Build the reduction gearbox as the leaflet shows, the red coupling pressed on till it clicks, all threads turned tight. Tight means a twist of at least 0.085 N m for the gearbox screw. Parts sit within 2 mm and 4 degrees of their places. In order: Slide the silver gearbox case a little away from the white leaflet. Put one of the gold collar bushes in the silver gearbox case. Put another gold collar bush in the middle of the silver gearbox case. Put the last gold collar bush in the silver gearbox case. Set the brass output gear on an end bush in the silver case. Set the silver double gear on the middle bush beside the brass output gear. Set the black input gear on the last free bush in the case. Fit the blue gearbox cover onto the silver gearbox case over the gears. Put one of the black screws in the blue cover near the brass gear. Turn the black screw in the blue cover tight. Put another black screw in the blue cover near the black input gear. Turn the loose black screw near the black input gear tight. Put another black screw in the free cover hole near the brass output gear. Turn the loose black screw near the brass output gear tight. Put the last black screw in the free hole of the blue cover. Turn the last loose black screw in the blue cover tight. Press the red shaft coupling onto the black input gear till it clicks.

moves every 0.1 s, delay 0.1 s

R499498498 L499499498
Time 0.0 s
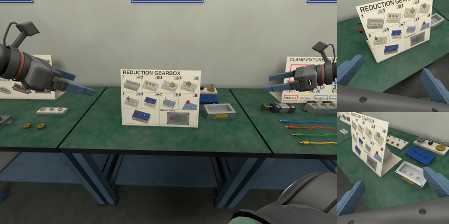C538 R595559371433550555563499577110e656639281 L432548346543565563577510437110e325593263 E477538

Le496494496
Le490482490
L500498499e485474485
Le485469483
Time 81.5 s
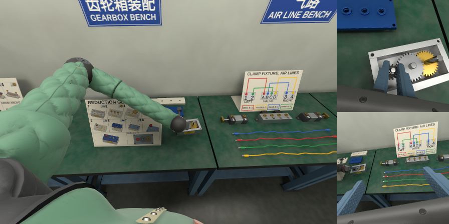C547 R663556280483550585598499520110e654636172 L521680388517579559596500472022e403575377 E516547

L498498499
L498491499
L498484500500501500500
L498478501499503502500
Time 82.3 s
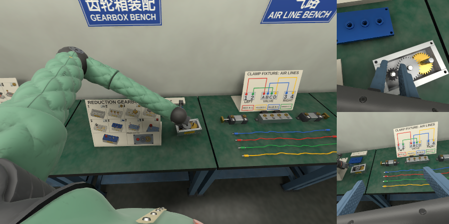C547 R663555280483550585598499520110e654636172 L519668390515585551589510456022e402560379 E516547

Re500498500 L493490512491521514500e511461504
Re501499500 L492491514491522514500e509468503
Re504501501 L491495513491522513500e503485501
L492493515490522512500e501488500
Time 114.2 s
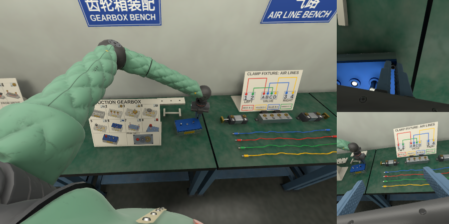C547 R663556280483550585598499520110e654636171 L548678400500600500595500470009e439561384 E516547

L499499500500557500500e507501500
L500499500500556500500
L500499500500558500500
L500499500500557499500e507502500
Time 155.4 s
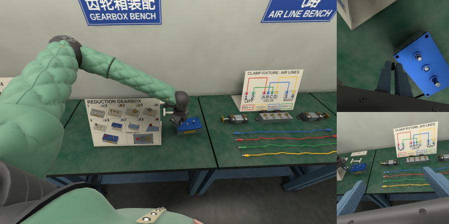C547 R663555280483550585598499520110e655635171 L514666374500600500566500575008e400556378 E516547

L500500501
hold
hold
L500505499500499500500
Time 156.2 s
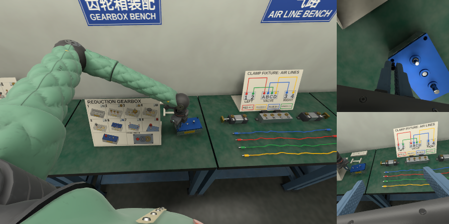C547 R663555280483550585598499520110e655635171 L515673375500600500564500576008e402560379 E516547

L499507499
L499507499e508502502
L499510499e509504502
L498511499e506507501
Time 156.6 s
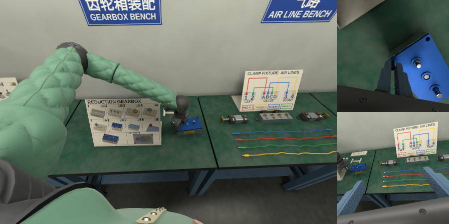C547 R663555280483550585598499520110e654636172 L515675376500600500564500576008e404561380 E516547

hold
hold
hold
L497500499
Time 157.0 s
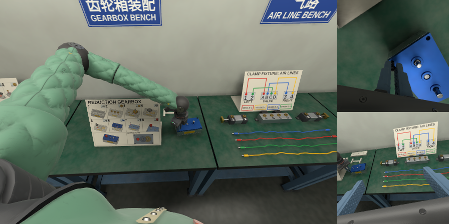C547 R663556280483550585598499520110e654636172 L515676376501600500564500576009e403562380 E516547

L497492499
L498483499
L499479499
L499485498
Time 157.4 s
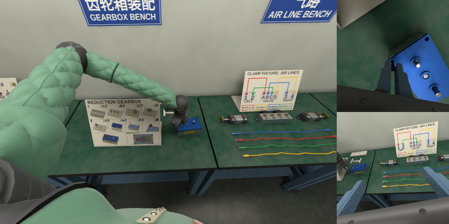C547 R663556280483550585598499520110e654636171 L515673375500600500564500577008e402560378 E516547

hold
hold
hold
hold
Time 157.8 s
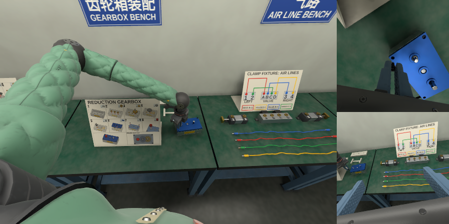C547 R663556280483550585598499520110e654636171 L515669375500600500564500577008e401558379 E516547

hold
hold
L498499499
hold
hold
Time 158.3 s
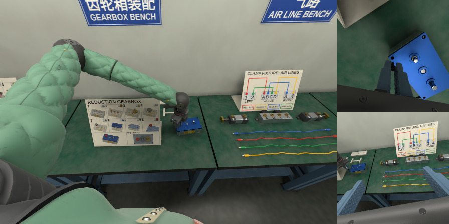C547 R663556280483550585598499520110e654636171 L515670375500600500564500577008e401558379 E516547

hold
L498505499
L498511499501500500500
L498513499e509507502
L499510499
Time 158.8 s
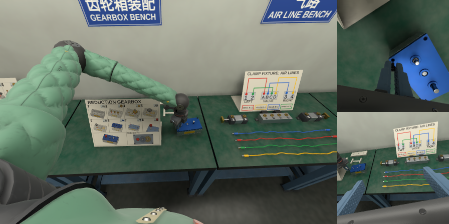C547 R663556280483550585598499520110e654636171 L514672375500600500564500577008e402560379 E516547

L499508500500500500500
L498507499
L498506499
L498506499
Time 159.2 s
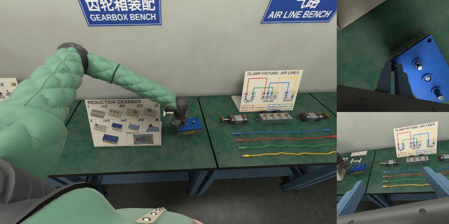C547 R663556280483550585598499520110e654636171 L514677375500600500564500577008e403562379 E516547

L499504500
hold
hold
L499499499500500500510
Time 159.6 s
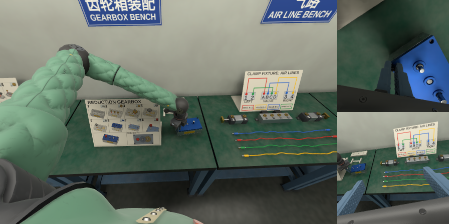C547 R663556280483550585598499520110e654636171 L514678375500600500564500577008e403563379 E516547

L498499499500500500506
hold
hold
hold
L499497499
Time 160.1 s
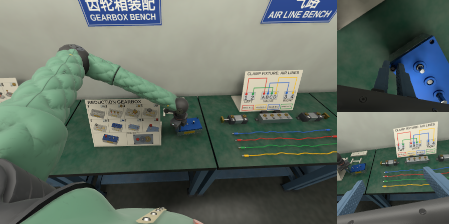C547 R663556280483550585598499520110e654636171 L514678375500600500564500577014e403563379 E516547

L499496500
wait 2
L499499499
hold
L499499499500500500486
hold
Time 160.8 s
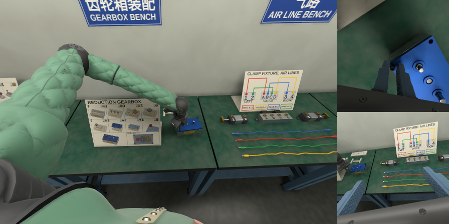C547 R663556280483550585598499520110e654636171 L514678375500600500564500577014e403563379 E516547

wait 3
L499500499
L499501499
hold
hold
L499502499500523500500e509495503
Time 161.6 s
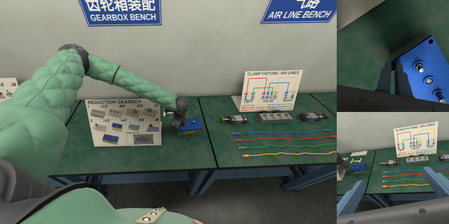C547 R663556280483550585598499520110e654636171 L514678375500600500564500577008e403563379 E516547

L499502499500546500500
L499501499500557500500e512489504
L499501499500558500500e513488504
L498501499500559500500
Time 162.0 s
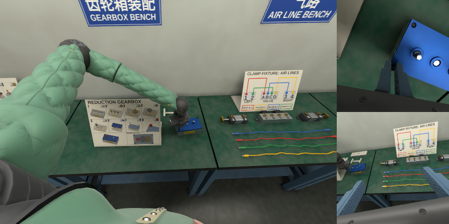C547 R663556280483550585598499520110e654636171 L514678375500600500599500514008e407557380 E516547

L498501499500558500500e515486504
L498501499500558500500
L498501499500559500500
Re502499500 L497501499500558500500e514489503
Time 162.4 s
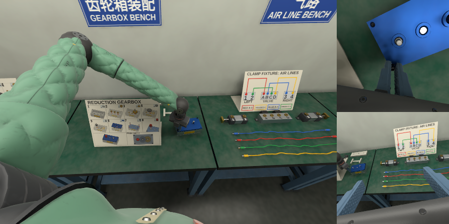C547 R663556280483550585598499520110e654636171 L515678375500600500577500437008e410552381 E516547

L497501499500558501500
L497501499500558501500e516488503
L497501499500559501500
L496501500500558501500e514490502
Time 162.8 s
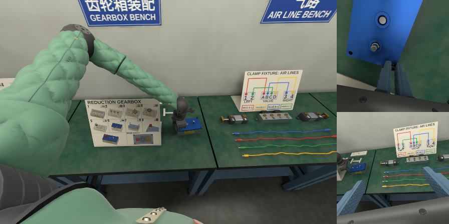C547 R663556280483550585598499520110e654636171 L515678375500600500516500401008e413547382 E516547

Re501500501 L496501500500559500500e515489502
L496501500500559501500e516489502
L497501500500560501500e516491502
L497501500501558500500e516490502
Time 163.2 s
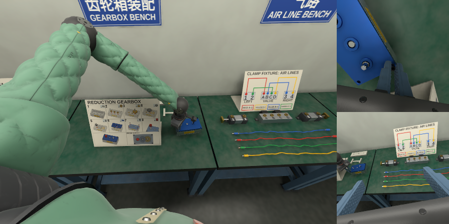C547 R663555280483550585598499520110e654635172 L514677375500600500429500429008e418540383 E516547

L498501500501558500500
L498501501500559501500
L498501501500558501500
L498501501500559500500e516492500
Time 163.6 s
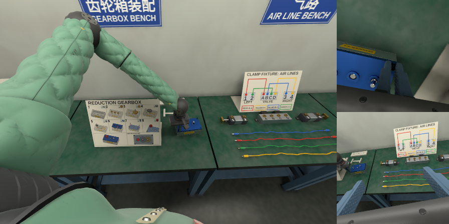C547 R663557280483550585598499520110e653637171 L514679375500600500400500493008e422538383 E516547

L499501501501559500500
L499501501501559500500
L499501500501559500500e515494501
L499501500500559500500
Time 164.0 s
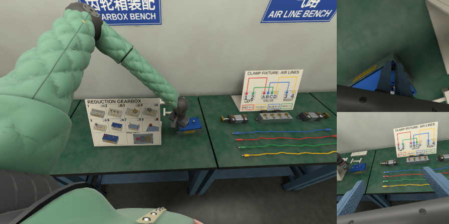C547 R663555280483550585598499520110e655635172 L514677375500600500436500577008e427531383 E516547

L500501500500555500500e515494501
L500501500500534500500
L500501500500515500500
hold
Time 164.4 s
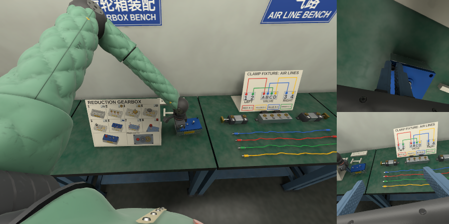C547 R663556280483550585598499520110e654636172 L514678375499600500483500598008e430529383 E516547

hold
L500501499501500499510
L500501499500500499506
hold
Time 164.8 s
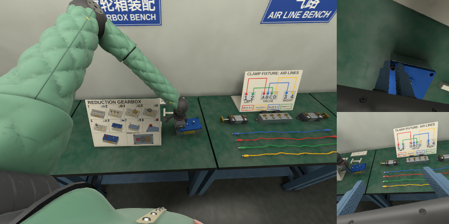C547 R663556280483550585598499520110e654636171 L514678375499600500483500599018e430529383 E516547

hold
L499498499501497500500e498507501
L499498499501478500500e472535501
L499498499500457500500e464544501
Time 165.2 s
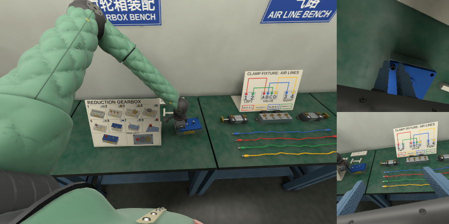C547 R663556280483550585598499520110e654636171 L514678375499600500478499598014e429530382 E516547

L497499500500445499500
L499498501501442499500
L499501499500441500500
L500498499500440500500e492516499
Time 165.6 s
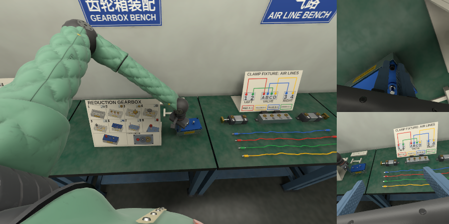C547 R663556280483550585598499520110e654636171 L514679375500600500411500546014e416545382 E516547

Re503499501 L500498499500441500500
L499499499501442500500
L499498500501441499500
L498500499500441499500e492517499
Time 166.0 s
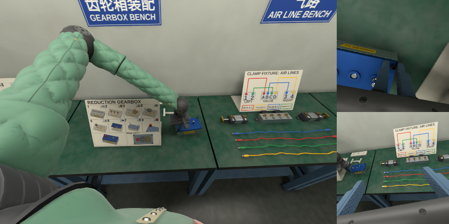C547 R663556280483550585598499520110e654636171 L514678375500600500407500463014e411550381 E516547

L498498499500442499500
L500498499500441500500
L499499499500442500500e494517498
L499499500501442500500
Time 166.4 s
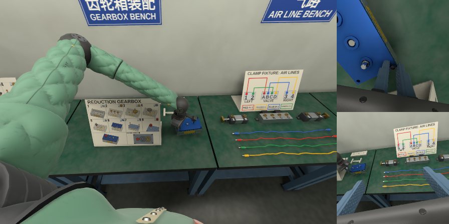C547 R663555280483550585598499520110e655635171 L515677375500600500456500410014e408554381 E516547

L499499499501441500500e495515498
L499499498500442500500
L499498499500442499500e497514498
L499499500500442500500
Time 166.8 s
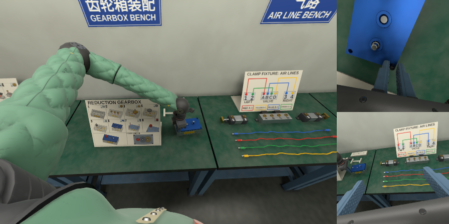C547 R663556280483550585598499520110e654636171 L514678375500600500547500412014e404562379 E516547

L499498500501441500500
L499499499501440500500e496517497
L499499499500442500500
L499499499500441499500
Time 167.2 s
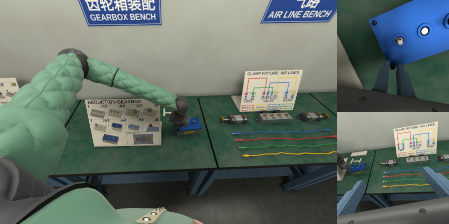C547 R663556280483550585598499520110e654636171 L515678375500600500594501467014e401567378 E516547

L498499499500441500500e495517496
L498499499500442500500
L500498500501442500500e499515497
L499499499501459500500
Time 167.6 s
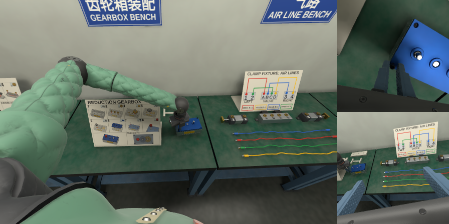C547 R663556280483550585598499520110e654636171 L514678375500600500582500557014e397575375 E516547

L500498499500481500500
L499499499
hold
L499499499500500500486
hold
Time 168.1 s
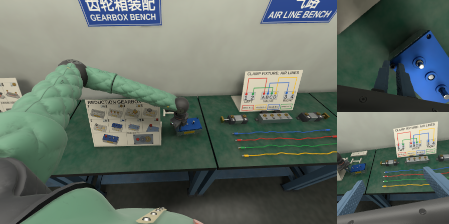C547 R663556280483550585598499520110e654636171 L515678375500600500571500570014e397576375 E516547

hold
hold
hold
L499499500500517500500
L499499500500540499500e506490504
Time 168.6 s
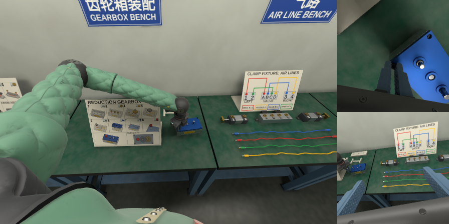C547 R663556280483550585598499520110e654636171 L515678375499600500573501569008e398576375 E516547

L499499500500553499500
L499499500501558500500e511485506
L499499500501559500500
L500499500500559500500e512484506
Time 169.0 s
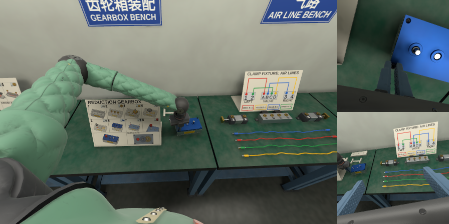C547 R663556280483550585598499520110e654636172 L515678375499600500600501501008e400570377 E516547

L500499500500560500500
L500499500500559499500e511485505
L500499500500559499500
L500499500500558499500e513484505
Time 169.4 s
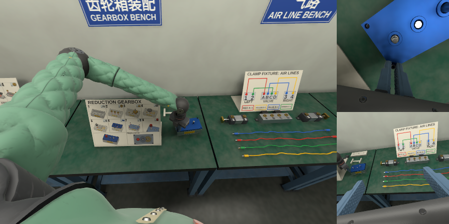C547 R663556280483550585598499520110e654636171 L514678375499600500567500426008e404563379 E516547

L501499500500559499500
L501499500500559499500
L501499499500560499500e512489503
Re500498500 L501499499500559500500
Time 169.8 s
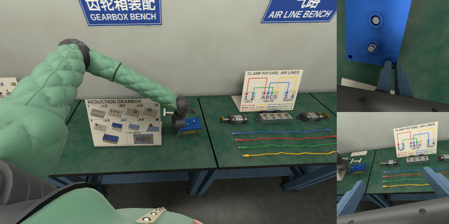C547 R663555280483550585598499520110e654635171 L514677375499600500490500400008e407557380 E516547

L500499499500559500500e514486504
L500499499500559500500
Re503497500 L500499499499558500500e513486503
L499499499499558500500
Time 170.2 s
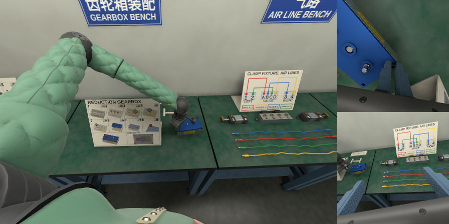C547 R663556280483550585598499520110e654636171 L515678375499600501419500441008e411551381 E516547

L499499499500558499500e512489502
Re502499501 L499499499500559500500
L498499499500559500500
L498499499500559500500
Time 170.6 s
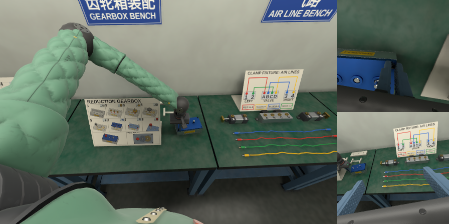C547 R663555280483550585598499520110e654635171 L515677375500600501402500521008e415544382 E516547

L498499499500559500500e514490502
L498499499500557501500
L498499499500558501500
L497499499500546501500
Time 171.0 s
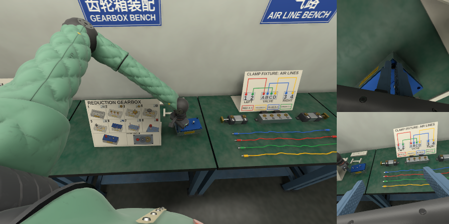C547 R663556280483550585598499520110e653636171 L515679375500600500442500581008e418542382 E516547

L497499500500525500500
hold
hold
hold
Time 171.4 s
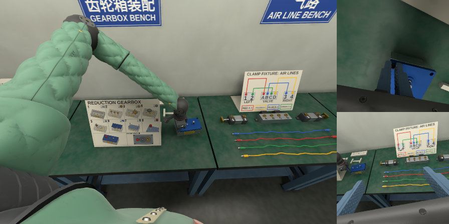C547 R663557280483550585598499520110e653636171 L515678375501600500480500598008e419540383 E516547

L497499500500499501510
L497499500500499501506
hold
hold
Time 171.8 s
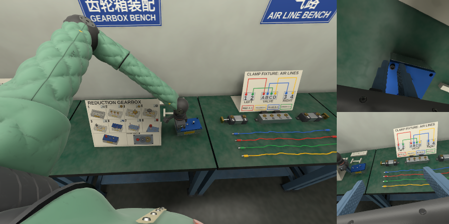C547 R663557280483550585598499520110e653636171 L514679375500600500480500598017e419540382 E516547

L499498499501487500500
L499498499501465500500e500508500
L499499499500448500500
L499499499500443500500e494514500
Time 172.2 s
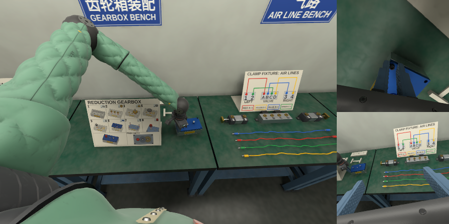C547 R663555280483550585598499520110e654635171 L514677375500600500450499587014e419540382 E516547

L499498499500440500500
L499499499500441499500e496513500
L498500499500442499500
L499499499501442500500
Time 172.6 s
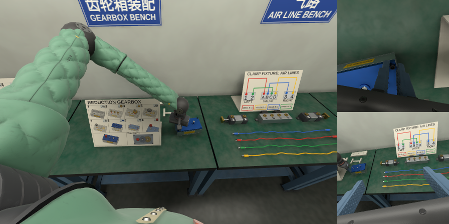C547 R663556280483550585598499520110e654636171 L514678375500600500402500520014e415546382 E516547

L499500499500441500500e493516499
L500498500500442500500
L499499500500441500500
L499499499501441500500e494514499
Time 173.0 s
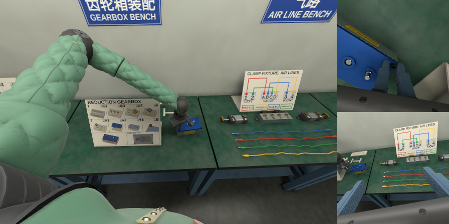C547 R663556280483550585598499520110e654636171 L515677375499600500426499433014e410552381 E516547

Re501498500 L498499499501441500500
L499498499501442499500
L499498500500442499500
L498501498500442500500
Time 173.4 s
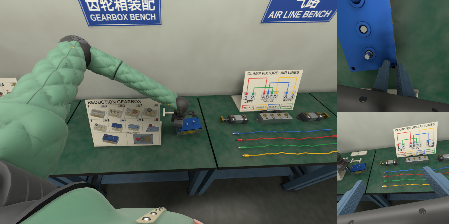C547 R663556280483550585598499520110e654636171 L514678375500600500502500400014e406558380 E516547

L499499499500441500500e497516498
L499499499501442500500
L499499500501441500500
L499499499500442500500e495517497
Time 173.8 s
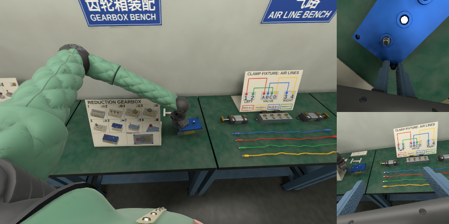C547 R663556280483550585598499520110e654636171 L514678375499600500576501435014e402565378 E516547

L499499500500442499500
L499499499501442500500e496516497
L498499499501441500500
L499498499500442500500e496517496
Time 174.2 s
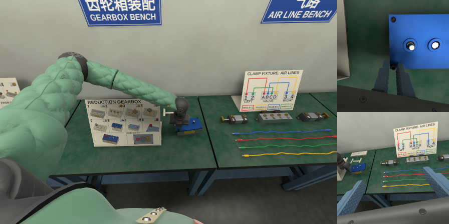C547 R663556280483550585598499520110e654636171 L515678375500600500599500514014e399571377 E516547

L499499499500442499500
L499499499500450500500e499514497
L499500499500472500500
hold
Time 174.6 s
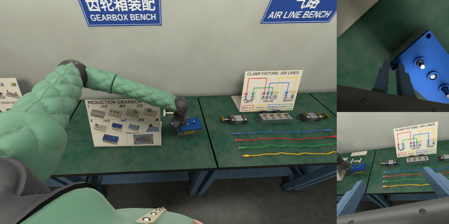C547 R663556280483550585598499520110e654636171 L515678375500600500570500572014e397577375 E516547

L499499500500499500500
hold
hold
L499499499500500500486
hold
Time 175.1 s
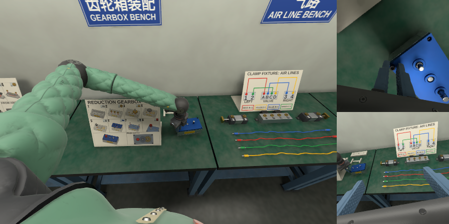C547 R663556280483550585598499520110e654636171 L515678375500600500569500572014e397577375 E516547

hold
L499498499
hold
hold
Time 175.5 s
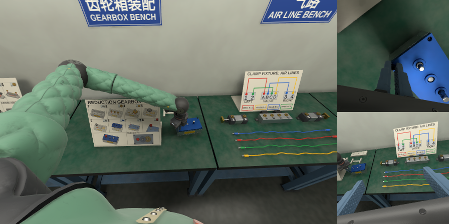C547 R663556280483550585598499520110e654636171 L515678375499600500569501572009e397577375 E516547

L499498499501509500500
L499498499500531500500
L499498499500549500500e510486506
L499498499500557499500
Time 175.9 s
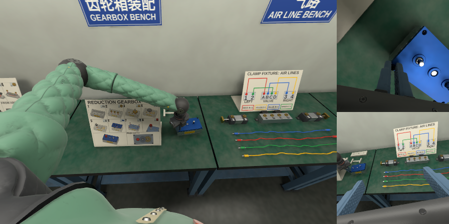C547 R663556280483550585598499520110e654636171 L515678375499600500591500541008e399574376 E516547

L499498499500558500500e510484506
L498498499500558500500
L498498499500559500500e510485505
L498498499500559500500
